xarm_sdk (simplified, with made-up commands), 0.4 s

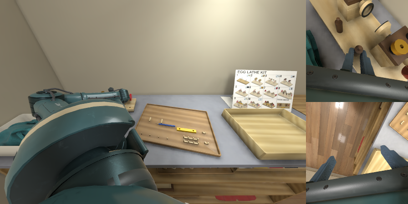R 479 -96 334, 0 0 -100, 0 100 0, 110. L 175 730 53, -15 70 -70, 98 22 1, 16. Base. Head 57 34. Camera 77 74 498, 45 69 -56, 84 -54 0
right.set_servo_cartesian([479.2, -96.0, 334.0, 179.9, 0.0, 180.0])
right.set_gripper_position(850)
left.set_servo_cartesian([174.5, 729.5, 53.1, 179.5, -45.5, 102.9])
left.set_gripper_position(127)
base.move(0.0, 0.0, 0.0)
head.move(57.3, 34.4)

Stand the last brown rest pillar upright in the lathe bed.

right.set_servo_cartesian([479.4, -95.4, 334.2, 180.0, 0.0, 179.9])
left.set_servo_cartesian([174.1, 729.0, 39.1, 179.7, -44.8, 102.8])
left.set_gripper_position(4)
base.move(-0.1, 0.0, 0.0)
